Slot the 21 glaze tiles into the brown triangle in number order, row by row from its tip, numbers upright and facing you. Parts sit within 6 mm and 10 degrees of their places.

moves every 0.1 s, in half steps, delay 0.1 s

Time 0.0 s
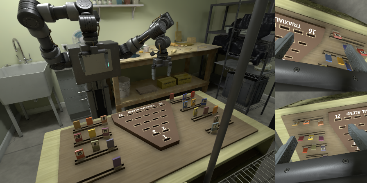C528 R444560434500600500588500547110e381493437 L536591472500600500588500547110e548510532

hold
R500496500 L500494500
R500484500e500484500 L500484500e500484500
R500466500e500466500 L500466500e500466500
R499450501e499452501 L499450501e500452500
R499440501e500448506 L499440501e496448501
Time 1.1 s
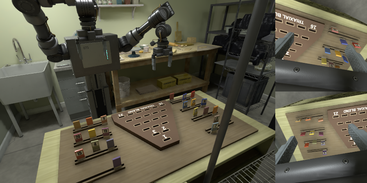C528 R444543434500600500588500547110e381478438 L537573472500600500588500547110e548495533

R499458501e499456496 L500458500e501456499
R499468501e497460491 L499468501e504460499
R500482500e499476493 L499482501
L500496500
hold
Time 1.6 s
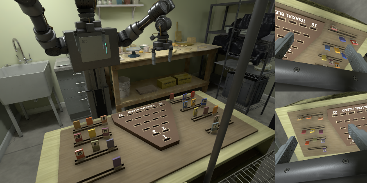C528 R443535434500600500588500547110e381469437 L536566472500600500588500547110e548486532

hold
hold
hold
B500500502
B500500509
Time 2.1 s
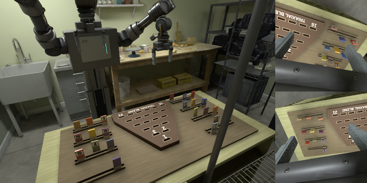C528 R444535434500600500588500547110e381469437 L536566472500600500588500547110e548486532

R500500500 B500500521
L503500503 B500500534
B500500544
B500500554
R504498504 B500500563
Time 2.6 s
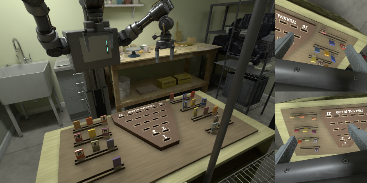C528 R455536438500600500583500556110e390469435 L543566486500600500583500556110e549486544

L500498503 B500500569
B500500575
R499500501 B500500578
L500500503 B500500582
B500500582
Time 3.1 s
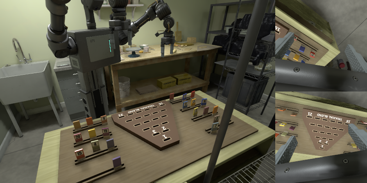C528 R481536454500600500565500576110e419469434 L554566524500600500565500576110e544486580

B500500581
B500500576
B500500572
L497498497 B500500565
B500500557
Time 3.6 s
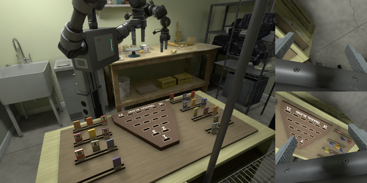C528 R503536478500600500541500591110e449469441 L553566565500600500542500591110e528486617

B500500548
B500500536
R499500496 L499500496 B500500525
B500500514
R499500493 L502498493 B503500505
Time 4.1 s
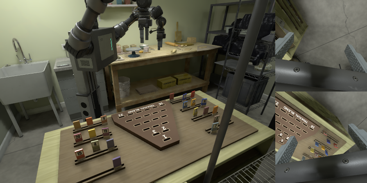C528 R511536492500600500528500596110e465469449 L549566585500600500528500596110e514486635

L500498494 B514500500
B528500499
L509504497 B542500500
B553500500
B560500500
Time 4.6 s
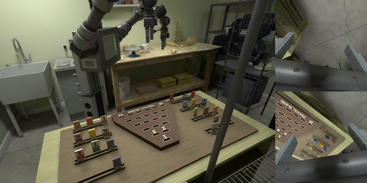C528 R522535489501600500528500596110e475469446 L560565582501600500528500596110e523486633

B562500500
B558500500
B551500501
B540500501
B527500500
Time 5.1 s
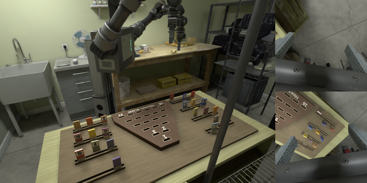C528 R553536480500600500528500596110e504469438 L590567573500600500528500596110e552486624

B513500499
B503500495
B499500486
B499500474
R499500496 B500500462
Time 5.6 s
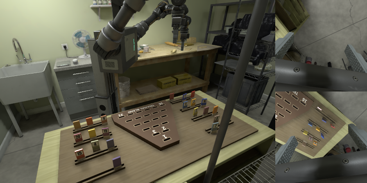C528 R555535477500600500530500595110e510469435 L595566569500600500530500595110e561486621

L506502492 B500500452
R504502493 B500500443
R499500496 L500500494 B500500436
B500500429
B500500424
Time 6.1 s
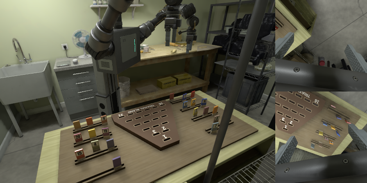C528 R543536457500600500548500588110e492469426 L601567540500600500548500588110e575486600

B500500420
R500500497 L500500497 B500500418
B500500417
B500500419
B500500422
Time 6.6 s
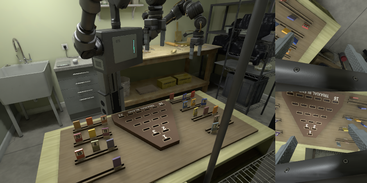C528 R518536435500600500571500570110e460469420 L597566497500600500572500570110e590486562

B500500428
B500500433
L503500503 B500500442
B500500451
R503500503 L503500503 B500500460
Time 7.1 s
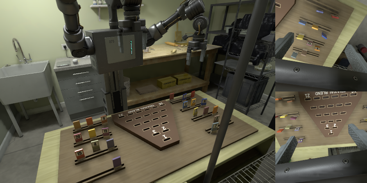C528 R493535422500600500586500551110e432469422 L584566463500600500586500550110e594486526

B500500470
B500500482
R503500503 L501500504
hold
hold
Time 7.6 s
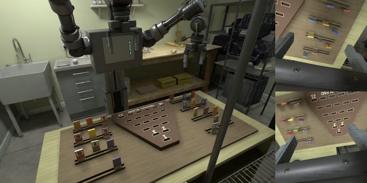C528 R484536420500600500590500544110e422469424 L579566454500600500590500544110e593486513

L501500501
hold
hold
R497490500500500500460 L497492500500500500460
R500482500500500500460e498484518 L500488500500500500460
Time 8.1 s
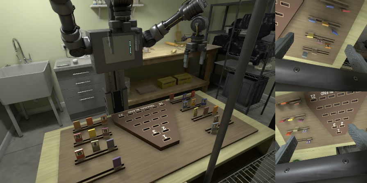C528 R485536420500600500590500544110e423469424 L579566454500600500590500544110e594486514

R501482501500500500460e497480523 L501490499500502500460
R500490503500500500460e497486517 L501498499500506500460
R499504501500500500460e499500501 L500512492500516500460
R497516497500498500466e499514484 L501528480500530500460
R493538493501492499500e490528463 L502550465500550500465
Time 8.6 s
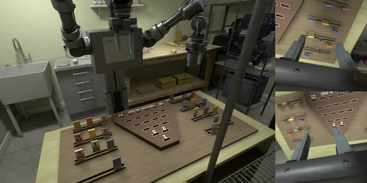C528 R485534420500600500590500544041e422466428 L579566454500600500593500537057e593485513

R485556484502484496500e474540447 L504568455500566500500
R467574474503468492500e448548436 L506580448500580500500
R449582460503452489500 L506584442499590499500e497546436
R426586449503434483500 L504584441499594499500e497558433
R412586440502420479500 L504586441499594499500e500570434
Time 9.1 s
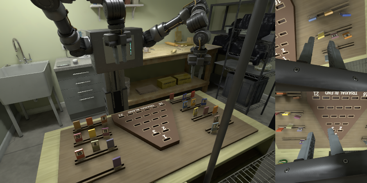C528 R478549414505600502576495565029e414476415 L581583442500600500597500477029e592492501

R404586434499410476500 L504586444500590500500e499576438
R403586432495408474500 L504586446500584500500e496574443
R401588431492406472500 L504588458500572500500e494572450
R406584432488410470500 L504586466497556500500e497568462
R412586440485418473500 L502578479497536500500e501560475
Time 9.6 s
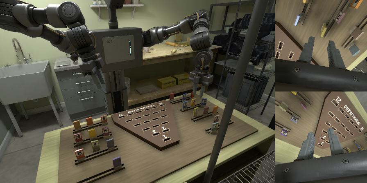C528 R455570398522597510509487599029e382494405 L582605429500600501560501420029e591510486

R426586449486430477500 L502568490499520499500
R447584462489448483500 L500548497499508499500
R464584474490466487500 L503532500
R482586487493482493500 L503514500
R493586496497492497500
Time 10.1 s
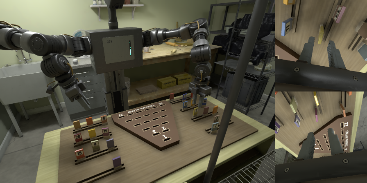C528 R440591388533593514463499593029e363512404 L582618427500600500549500413029e591521482

R499586499 L499500501
R499586501e509538486
R499580501
R500566500
R500548500
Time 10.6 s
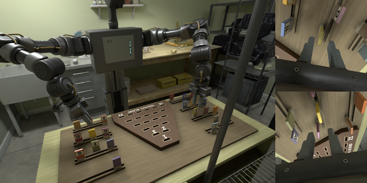C528 R440612388533593515461499592029e364523401 L582618427500600500549500413029e591521482

R501530501
R501514501
hold
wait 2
R500504500
R500512503500498500500
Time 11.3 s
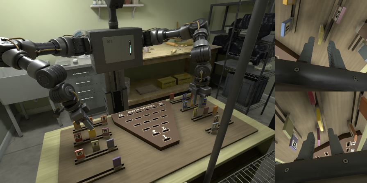C528 R440617388533593514461500592029e365527400 L582618427500600500549500413029e591521482

R500524503500496500500
R500532503500496500500
R501538501
R501538501
R500530500
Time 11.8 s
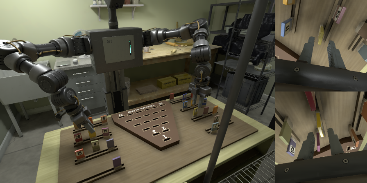C528 R440623388532593515459500591029e366530399 L582618427500600500549500413029e591521482

R500520500499500499471
R499510501
R499506501
hold
hold
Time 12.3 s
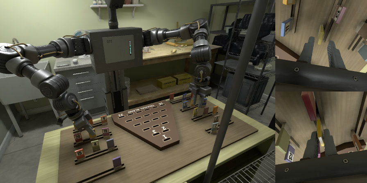C528 R440628388533593515459500591007e366533398 L582618427500600500549500413029e591521482

hold
R500498500
R500490500
R500476500e500482503
R503452500e501466504
R508430500
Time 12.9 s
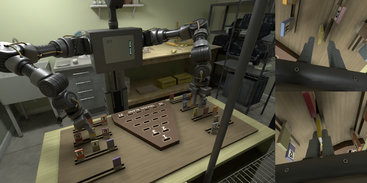C528 R440625388533593515459500591007e366532398 L582618427500600500549500413029e591521482

R527414499
R550410497
R581420492
R606438490
R629464488e617470475
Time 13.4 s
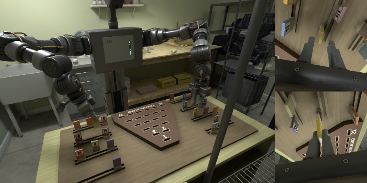C528 R451606387533593515459500591007e371521398 L582618427501600500549500413029e591521482

R640482488
R645496487
R646498488
R647500487500502500500
R647502487
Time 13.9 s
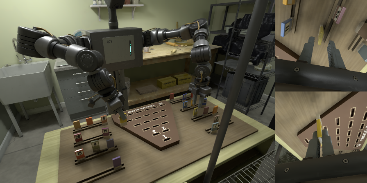C528 R485603384532593515459499591007e402518393 L582618427500600500550500413029e591521482

R647510487
R645524487e655528535
R633544486e652542546
R621560488
R595568490
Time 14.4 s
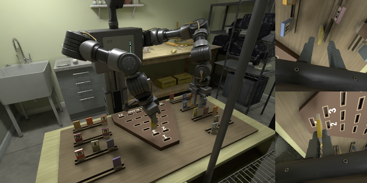C528 R520608381532593516459499591007e440524399 L582618427500600500550500413029e591521482

R571566491
R540550493
R517532495
R502514496
hold
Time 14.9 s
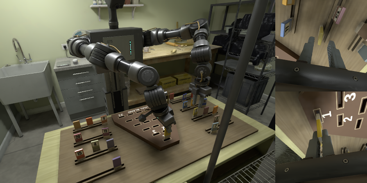C528 R533620379532593515459499591007e461538410 L582618427500600500550500413029e591521482

hold
R500500500
hold
R500502500 L500502500
L500506500
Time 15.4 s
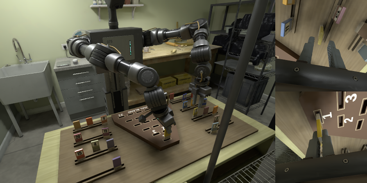C528 R533621379532593515459500591007e461539410 L582618427500600500550500413029e591521482

R500506500499502499500 L499516501500502500500
R500510500 L499528501501502501500
R501514501 L499536501
R500516500 L500540500
R500516500 L500534500
